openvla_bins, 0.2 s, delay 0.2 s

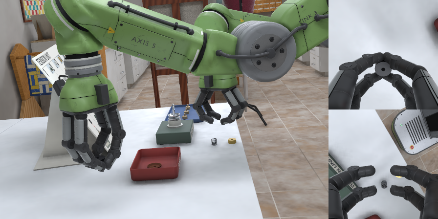R 145 34 1098, 10 97 24, 79 7 -60, 21, tips 19 -19 131, 18 18 131, -18 18 130, -18 -19 131. L -114 87 731, 10 97 24, 70 -24 67, 0, tips 19 6 146, 18 -7 146, -18 -6 146, -18 6 146. Base. Camera 1262, -10 -97 -24

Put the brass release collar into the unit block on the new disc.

132 129 123 124 100 121 43 128 128 128 128 128 128 128 128 128 128 128 128 128 128 128 128 128 128 1 128 128 128 128 128 128 128 128 128 128 128 128 128 128 128
